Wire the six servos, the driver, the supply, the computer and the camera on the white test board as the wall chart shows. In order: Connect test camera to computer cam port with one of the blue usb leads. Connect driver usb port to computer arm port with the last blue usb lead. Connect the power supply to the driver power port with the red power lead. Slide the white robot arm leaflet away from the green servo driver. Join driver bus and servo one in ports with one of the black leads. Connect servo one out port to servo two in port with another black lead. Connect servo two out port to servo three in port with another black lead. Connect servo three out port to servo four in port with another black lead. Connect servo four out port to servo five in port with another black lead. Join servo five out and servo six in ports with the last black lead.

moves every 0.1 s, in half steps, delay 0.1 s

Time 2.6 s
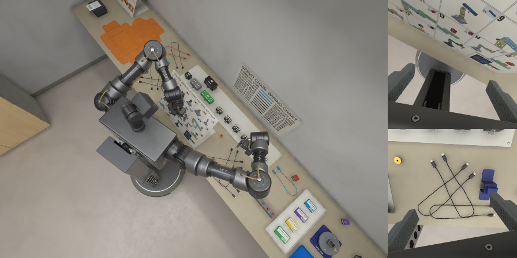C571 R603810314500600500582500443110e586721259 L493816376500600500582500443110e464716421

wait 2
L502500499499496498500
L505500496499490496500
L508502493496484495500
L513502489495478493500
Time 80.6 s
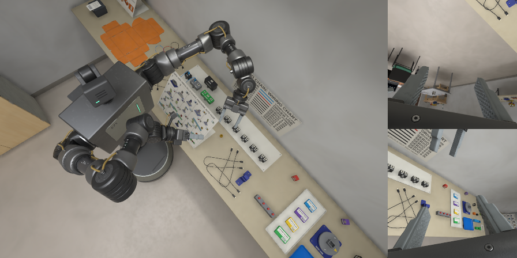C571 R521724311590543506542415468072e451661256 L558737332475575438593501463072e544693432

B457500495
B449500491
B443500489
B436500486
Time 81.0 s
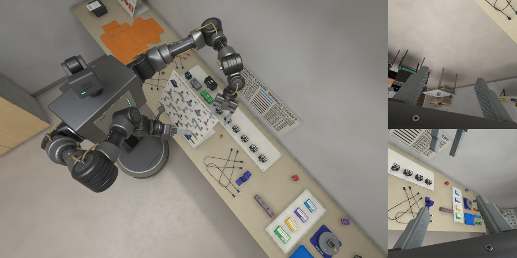C571 R505724318590543503541415467072e434661265 L544737337473575439592500460072e533693437

B431500484
B430500482
B428500481
B428500479
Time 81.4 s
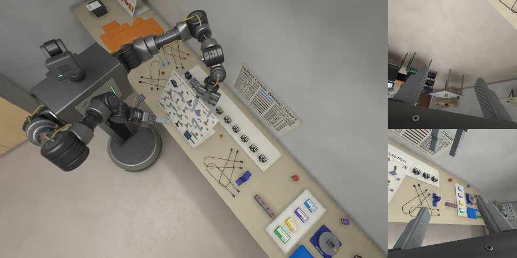C571 R482724330590543499539415465072e408661281 L521737348470575441590500456072e515693448

R500500500 L500500500 B428500479
B432500479
B436500480
B442500481
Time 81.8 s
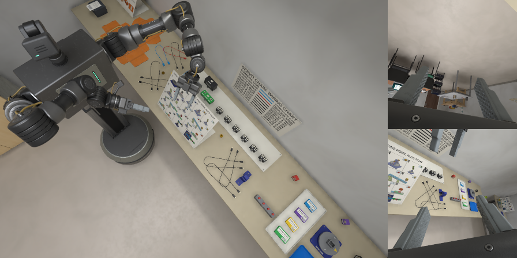C571 R457724344590542493537415463072e381661299 L497736360467575442587500451072e497693460

B448500483
B456500485
B466500489
B476500492
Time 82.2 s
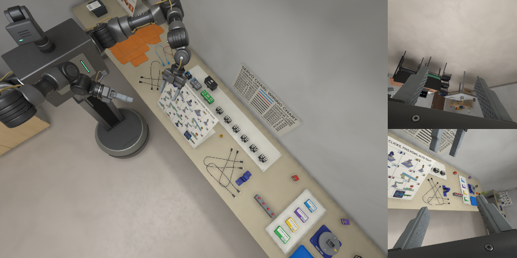C571 R438724355590542489535415462072e361661313 L479736369465575444585500447072e485693469

B486500495
B495500499
B501500507
B506500517
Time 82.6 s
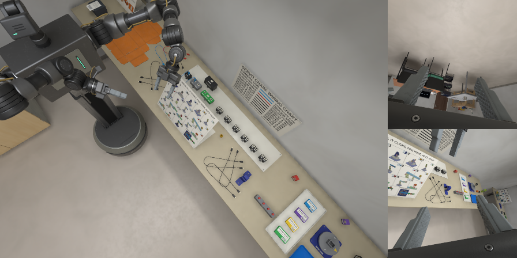C571 R433724359590542488535415461072e355661318 L474736372464575444584500446072e481693472

B509500528
R502500506 L502500506 B511500538
B513500547
L502500506 B516501555
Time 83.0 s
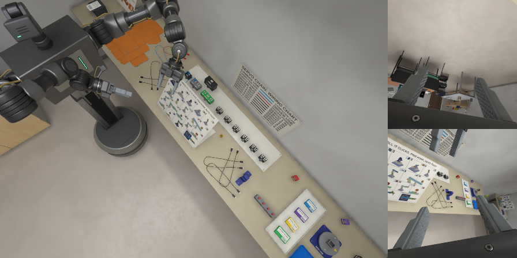C571 R439724363590542494538415463072e364661317 L480736379468575442587500451072e479693480

R503500501 B518501563
B520501569
L500500500 B522501575
B523501579
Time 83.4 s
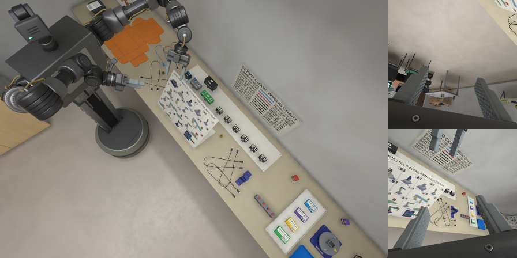C571 R453724378590542510543415470072e387661320 L490736401478575437594500467072e472693499

B524502584
R499498504 L499500504 B524502586
B525502587
B525502585
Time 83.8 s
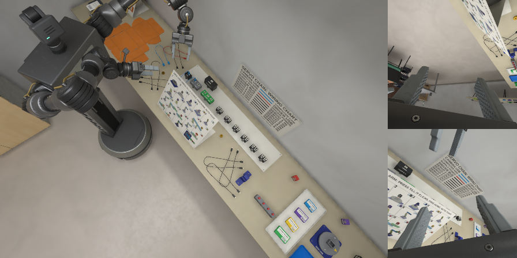C571 R467724401585543531549415481072e416661329 L497737432493575434600500490072e456693523

B524502583
B523502580
R497500499 B522502576
B521502571
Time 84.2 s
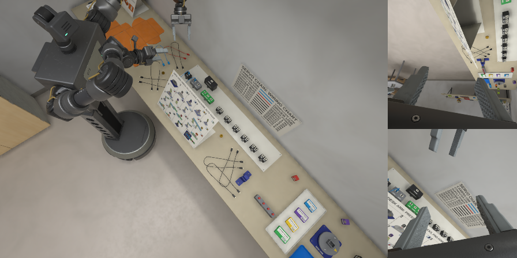C571 R475724427575543550552415494072e443661345 L497737465509575434599500514072e436693544

B519501565
L499498498 B517501558
B514501550
B512501541
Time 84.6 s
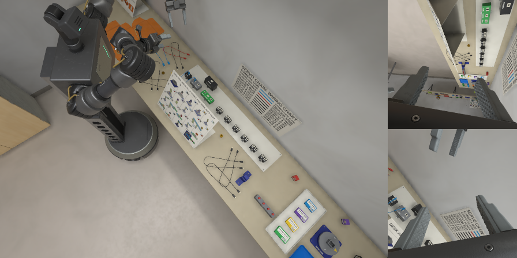C571 R477724449565543563552415504072e461661362 L492737490522575437595500533072e416693556

R498498494 L499498496 B509501531
B506501521
L501500496 B503501511
R501498496 L500500494
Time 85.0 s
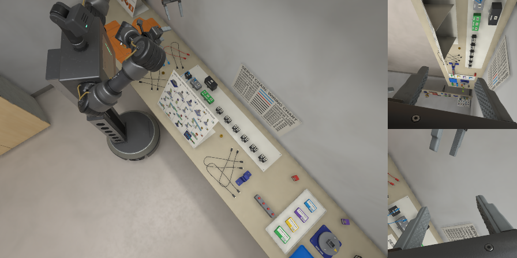C571 R476724460558543569552415509072e469661372 L487736502528575439591500542072e406693560

hold
hold
hold
hold
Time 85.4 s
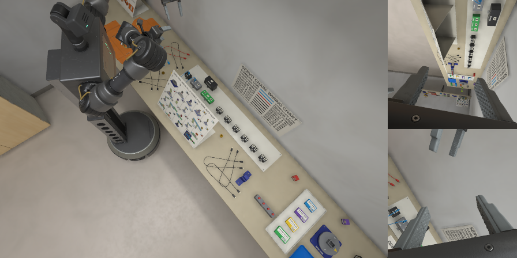C571 R476724460558542570552415509072e469661372 L487736502528575440591500542072e405693560

L499504503 B500500500
L496522506
L491548510
L486576516
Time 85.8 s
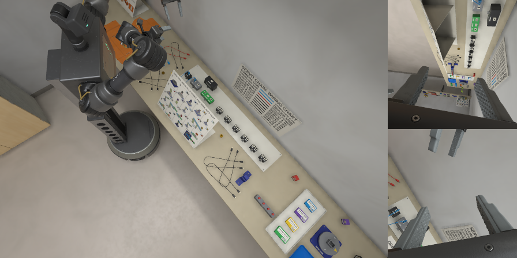C571 R476724460558543570552415509072e469661372 L486738503528575440591500542072e405694561

L483596523
L482604526
L480606526
L481606524
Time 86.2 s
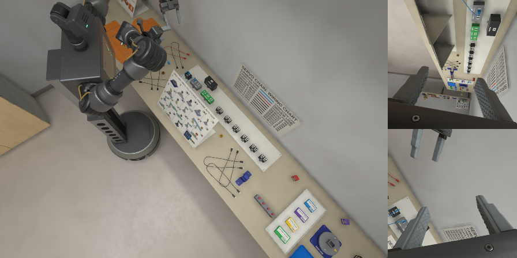C571 R476724460558543570552415509072e469661372 L483756507528575440591500542072e402703564

L481606524e483536511
L481606524
L481606524
L481606524
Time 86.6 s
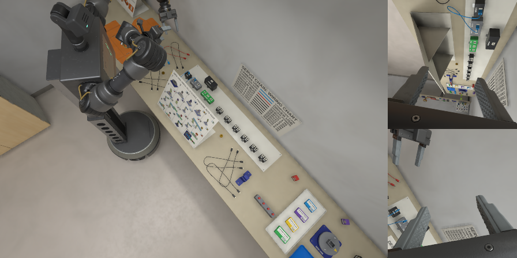C571 R476724460558543570552415509072e469661372 L480778512528575439591500542072e399711566

L482604526
L479606525
L481604524
L481606524
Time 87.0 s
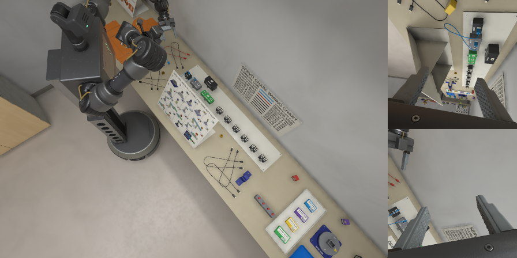C571 R476724460558543570552415509072e469661372 L476799517528575439591501542072e398720566

L481606524e517538494
L481604524499500498500e521542493
L482606526e519546489
L482606526e521554486
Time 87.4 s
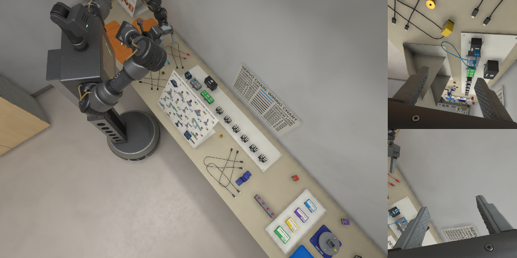C571 R476724460558542570552415509072e469661372 L472821521528574439591500542072e402728565

L481606524e524558483
L481606524
L481602524
L484590521
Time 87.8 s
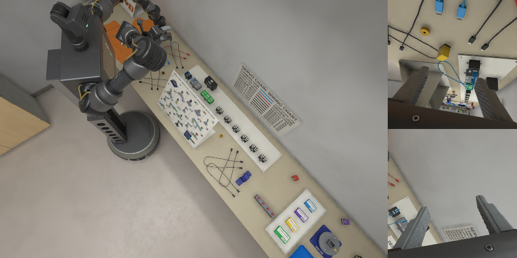C571 R476724460558543570552415509072e469661372 L468842527528574439591500542072e407740561

L486574516
L490556512
L493538509
L498518505
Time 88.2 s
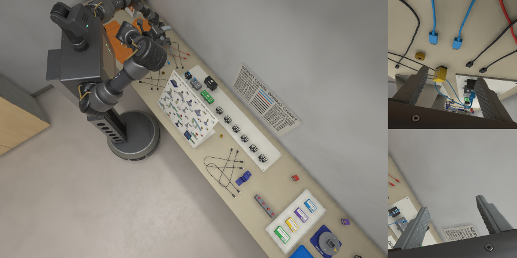C571 R476724460558543570552415509072e469661372 L465858530528574439591500542072e409752557

hold
hold
hold
L503510490500500500461
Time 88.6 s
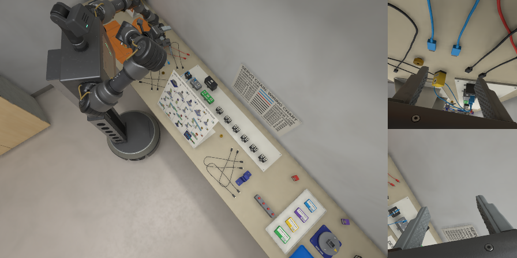C571 R476724460558543570552415509072e469661372 L465861531528574439591500542072e410754556

L508520482
L512528474
L514530474
L512534474
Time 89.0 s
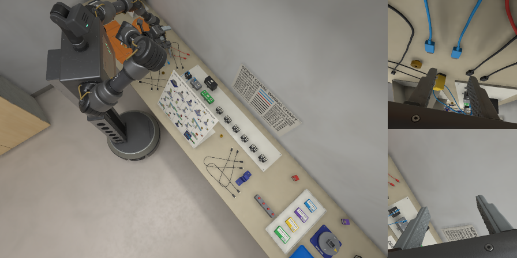C571 R476724460558543570552415509072e469661372 L467865527528574439591500542041e411757554

L510534481503498501500
L506534487
L505532490
L502528493
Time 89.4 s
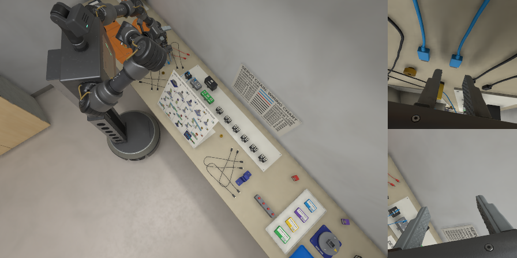C571 R476724460558543570552415509072e469661372 L468872524528575440591500542033e414763549

L502522495
L502516499
L500510500
L500504500
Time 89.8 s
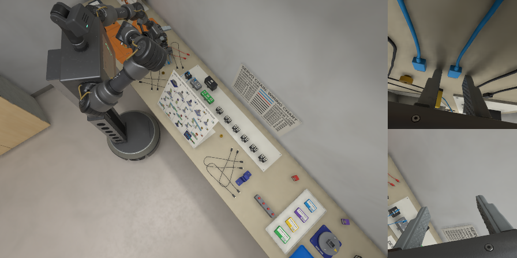C571 R476724460558543570552415509072e469661372 L469876523528575440591500542033e415768546

hold
L500502500500500500467
hold
hold
hold
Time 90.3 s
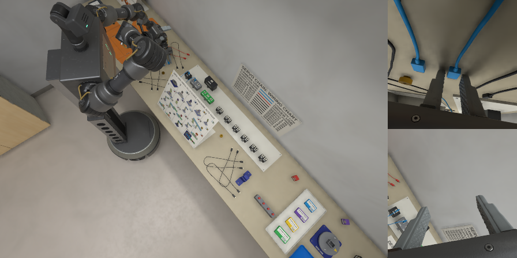C571 R476724460558542570552415509072e469661372 L469876523528575440591500542017e416768545

hold
hold
R495518504498494505500 L499480498498498501500
R488540509497488510500 L499458498497496503500
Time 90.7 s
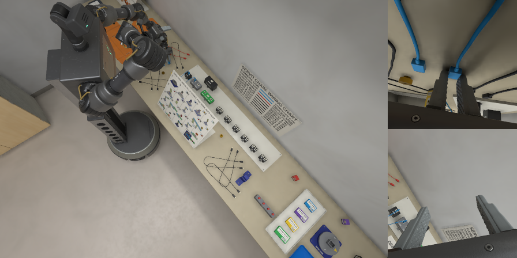C571 R476724460558543570552415509072e469661372 L469876523528575440591500542015e416768545

R483562512497480514500 L500432500491488510500
R478572516495476517500 L499420496483482517500
R476574515498476518500 L499420496477478519500
R474572516502476516500 L499428496475476520500
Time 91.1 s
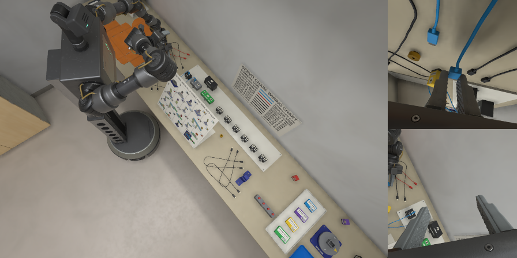C571 R472737464543550575558421520072e479674369 L469863523528572437586511551015e412759552

R474568516505476515500e552612466 L499436496476476522500
R476564515507478512500e542612468 L498442494476476522500
R476560511509482512500 L498446490476476522500
R478558510510484509500 L496448484476474522500
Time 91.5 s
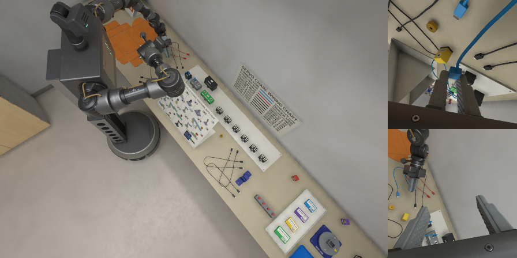C571 R467750467526551582562426527072e489696363 L468850522530565430573532561015e407752557

R480552509512486509500 L498450477478474521500
R480552509511488507500 L496456472478476521500
R484550508513490506500 L497460467476476522500
R486550507512492504500 L494464466476476522500
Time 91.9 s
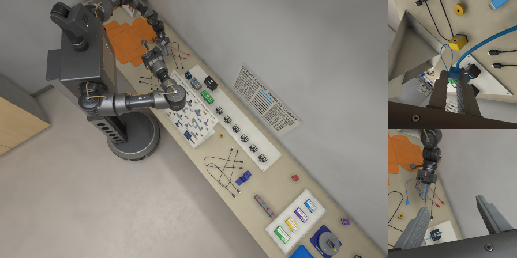C571 R463761469515546587564428527072e493719358 L468841517533559426555551566015e401749561

R488550507514496503500 L495468462476474522500
R487548505513498502500 L495472462478474521500
R491550503513500502500e476602475 L494476460477474519500
R490546502513500500460e470594477 L494480460477476519500
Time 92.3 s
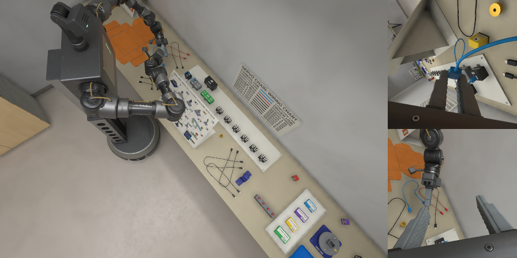C571 R461771470512538592565427522072e491742352 L467834510539552424534569564015e395748562

R492548501512504498500e465596479 L494486455476476522500
R495552498510506498500 L496490455476476522500
R496556495509508497500 L496496453476474522500
R496554495509508497500 L494498455478474521500
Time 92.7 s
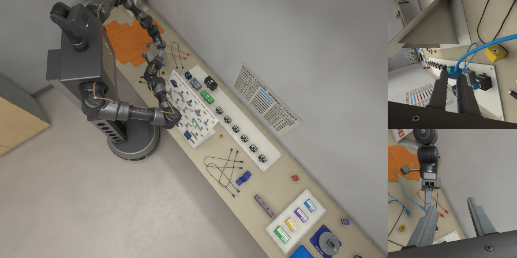C571 R460782470514531594565425515039e484761348 L466832501545545423512582555015e391751562

R495560491507512495500 L494504453478474521500
R494562489504514494500 L493506451478474521500
R493568486502516493500 L494512449478476521500
R494572483501518491500e431574493 L495514451478476521500
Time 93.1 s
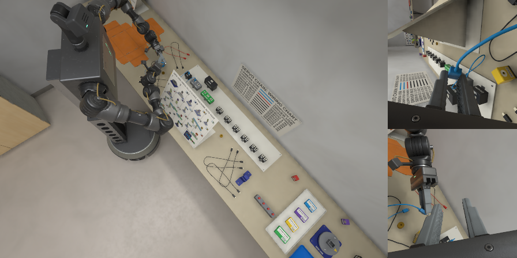C571 R459794469523527593563423507032e473779345 L465833491552540425490590542015e389755561

R493580479497520491500 L494518449478474521500
R491582476492520490500 L492522450478474521500e500540481
R487588469488522490500 L492524448475474520500
R483594464485524488500 L494526447475474520500
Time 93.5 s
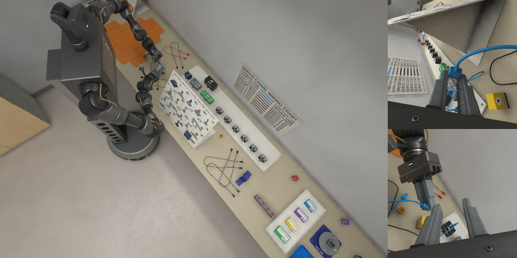C571 R457810464537528589558419502032e459793343 L464837481560537429471593523015e388763558

R477598459480524490500 L493530445478474521500
R474600456475522490500e414546510 L494530447478476521500
R481590466476520492500e433532516 L494528453481478518500
R491574480481514494500 L495524463485482516500
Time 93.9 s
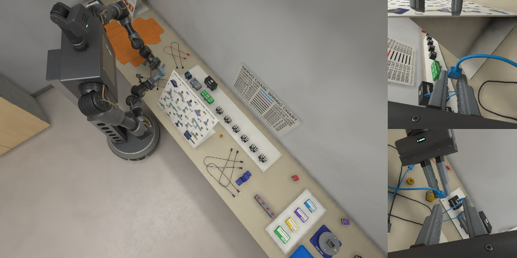C571 R453830456552537577553415505032e442804343 L463842470567534434455589501015e387773551

R504554499486510497500 L496518472490488512500
R512532509 L498512482492492507500
R510514511 L500506489
R503504503498500501500 L501502496498498501500
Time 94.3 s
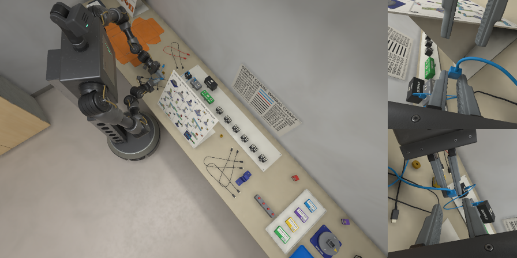C571 R454840456557542570551415509032e435807347 L462846465569535437449585491015e386779547

R500500500
hold
hold
R507504508
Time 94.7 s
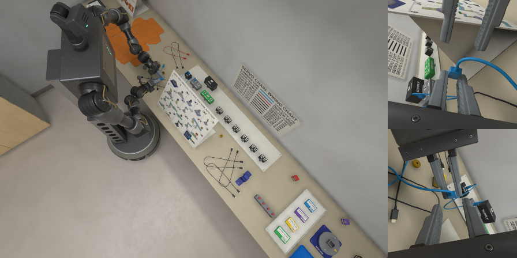C571 R454840456557542570551415510032e435807347 L462846464570534437449585490015e386780546

R514510516
R518512521
R518512521
R517512517
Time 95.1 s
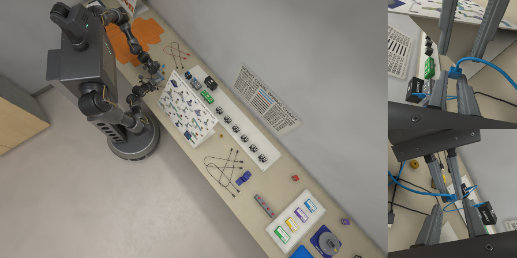C571 R456842459557542570551415509032e436807350 L462846464570535437449585490015e386780546

R514512516
R511508513
R508504510
hold
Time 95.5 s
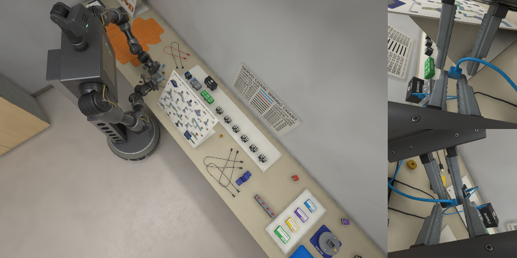C571 R459844462557542570551415509032e437806352 L462846464570535437449585490015e386780546

hold
hold
R499500498500500500468
hold
R500500500
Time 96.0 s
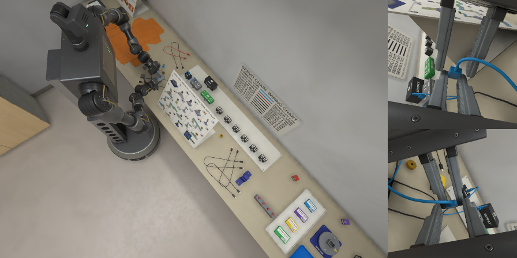C571 R460844462557542570551415510030e437806353 L462846464570534437449585490015e386780546

hold
hold
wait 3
L500500500500500500514
L500500500500500500512
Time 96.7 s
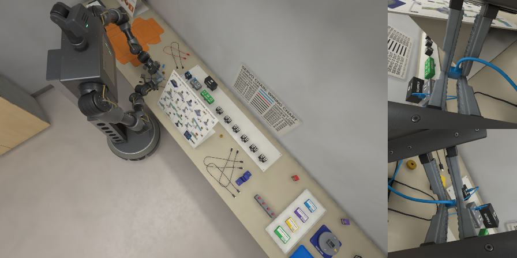C571 R459844462557542570551415510015e437806353 L462846465570534437449586490015e386780546

hold
hold
R492494495 L490496508
R479484484503500501500 L477488523501500502500
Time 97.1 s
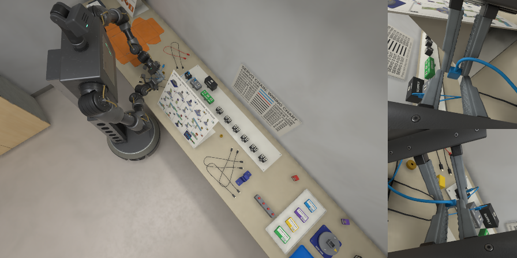C571 R460844463557542570551415510015e437806353 L462846465570534437449586490027e386780546

R469478490507498508500 L473486542503502508500
R466478512512496517500e506498494 L486490556507504519500
R471482536515494524500 L511498560510504526500
R477486547517492528500 L534508552512506532500
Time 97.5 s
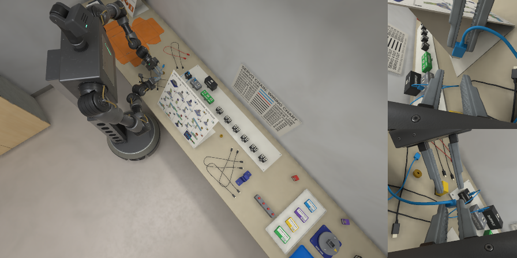C571 R453840463553542574558418506015e436807351 L458844473566542437442581494027e383773552

R480490550515492529500 L544514544514506533500
R478492546513494529500 L544514539516506532500
R475494541511494530500 L538516540518506532500
R473496537509494531500 L536516540520504531500
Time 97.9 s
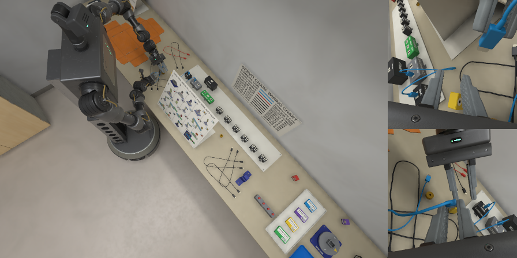C571 R449838472541544580573431501015e438806354 L466847482552561440425567503027e391765556

R477498536505496532500 L532516542524504530500
R479502531503498533500 L528516543525504529500
R480506526499498532500 L524516542529504526500e564476489
R480508520496500531500 L516516539530504525500
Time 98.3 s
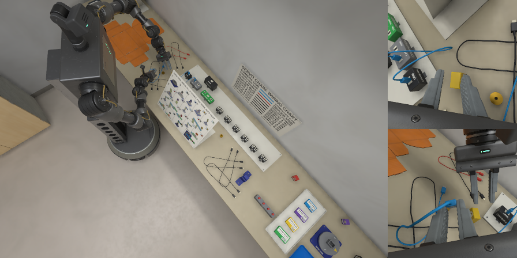C571 R444838479529549582586449500015e437806357 L472850491536579450414549514027e403760555

R483506517496502531500e500496519 L509516537532504523540
R485510512495504532500 L501518538533504520540
R492512507491506529500 L494516536534504517540
R494514502489510527500 L488516536536502517531
